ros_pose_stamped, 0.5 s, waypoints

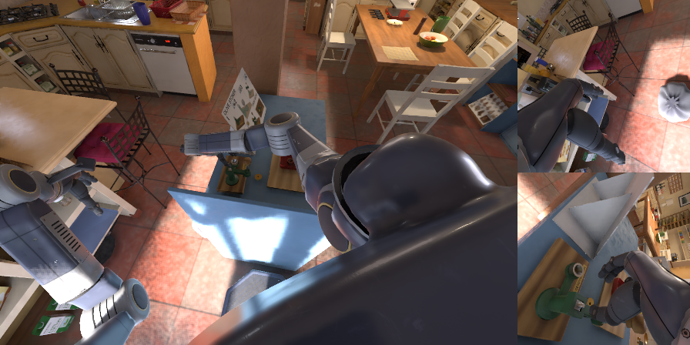R 582 -239 1016, -26 -24 -93, 65 -76 1, 47, tips 15 16 124, 24 78 126, 6 78 125, -10 40 66, -21 39 59. L 546 190 1208, 0 0 -100, -100 0 0, 96, tips 15 12 123, 21 -106 124, 4 -106 125, -13 -107 122, -28 -104 102. Base. Head -36 56. Camera 94 -41 1663, 46 -33 -83, -58 -81 0
right_pose: {position: {x: 0.5816, y: -0.2392, z: 1.0163}, orientation: {x: 0.923, y: 0.340, z: -0.168, w: 0.067}}
right_gripper: {position: 0.0470}
right_thumb: {thumb_x: 0.0148, thumb_y: 0.0159, thumb_z: 0.1244}
right_index: {index_x: 0.0239, index_y: 0.0781, index_z: 0.1257}
right_middle: {middle_x: 0.0065, middle_y: 0.0777, middle_z: 0.1252}
right_ring: {ring_x: -0.0100, ring_y: 0.0400, ring_z: 0.0662}
right_little: {little_x: -0.0212, little_y: 0.0395, little_z: 0.0587}
left_pose: {position: {x: 0.5458, y: 0.1902, z: 1.2085}, orientation: {x: 0.707, y: -0.707, z: -0.001, w: 0.001}}
left_gripper: {position: 0.0960}
left_thumb: {thumb_x: 0.0150, thumb_y: 0.0120, thumb_z: 0.1231}
left_index: {index_x: 0.0211, index_y: -0.1057, index_z: 0.1242}
left_middle: {middle_x: 0.0040, middle_y: -0.1062, middle_z: 0.1253}
left_ring: {ring_x: -0.0126, ring_y: -0.1069, ring_z: 0.1215}
left_little: {little_x: -0.0282, little_y: -0.1044, little_z: 0.1022}
base: {forward: 0.0000, left: 0.0000, turn_left: 0.000}
head: {pan: -0.620, tilt: 0.971}

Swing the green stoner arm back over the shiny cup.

right_pose: {position: {x: 0.5550, y: -0.2268, z: 1.0060}, orientation: {x: 0.882, y: 0.385, z: -0.250, w: 0.110}}
right_gripper: {position: 0.0471}
right_thumb: {thumb_x: 0.0148, thumb_y: 0.0157, thumb_z: 0.1244}
right_middle: {middle_x: 0.0065, middle_y: 0.0778, middle_z: 0.1252}
right_ring: {ring_x: -0.0101, ring_y: 0.0400, ring_z: 0.0663}
right_little: {little_x: -0.0213, little_y: 0.0386, little_z: 0.0594}
left_pose: {position: {x: 0.5454, y: 0.1905, z: 1.2088}, orientation: {x: 0.707, y: -0.707, z: -0.001, w: 0.001}}
base: {forward: 0.0001, left: 0.0000, turn_left: 0.000}
head: {pan: -0.618, tilt: 0.970}
